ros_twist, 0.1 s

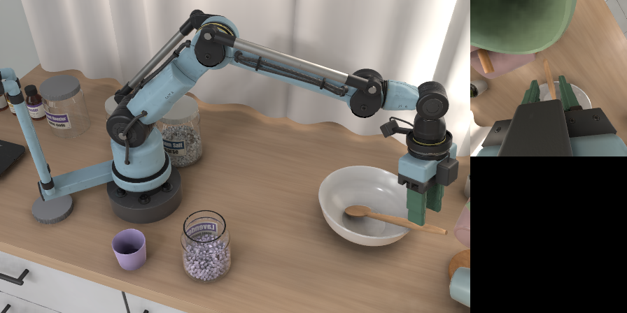R 371 411 130, 23 6 -97, 26 -97 0, 40. Camera 752 -139 769, -68 32 -66, 43 90 0

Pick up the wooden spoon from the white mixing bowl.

twist: {linear: {x: 0.029, y: 0.007, z: -0.115}, angular: {x: 0.00, y: 0.00, z: 0.00}}
gripper: {position: 0.040}
